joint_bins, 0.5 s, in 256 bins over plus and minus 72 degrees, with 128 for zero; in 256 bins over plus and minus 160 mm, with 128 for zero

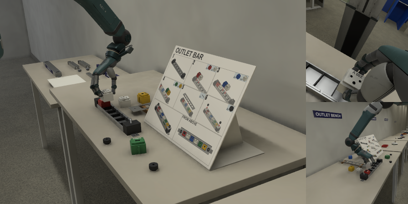R joints -20 79 60 81 -153, 511 130 935, -1 -30 -96, -100 3 0, 37, tips 16 21 124, 23 74 125, 7 74 125. Torso joints 860. Base. Camera 60 -1153 1343, 43 84 -32, 88 -47 -6

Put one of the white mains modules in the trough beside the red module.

128 131 124 128 128 60 128 128 128 128 128 128 128 128 128 128 128 128 128
